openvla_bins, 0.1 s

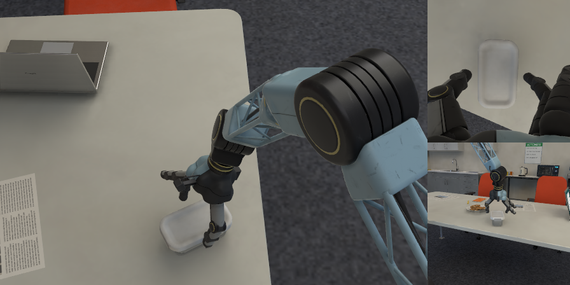R -42 172 1299, -31 70 65, -44 -71 55, 113, tips 0 -71 176, 30 125 157, 0 65 178, -30 117 163. Camera 1962, -2 -62 -79

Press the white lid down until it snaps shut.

129 127 127 128 128 128 161 128 131 128 128 128 128 128 125 128 128 128 128
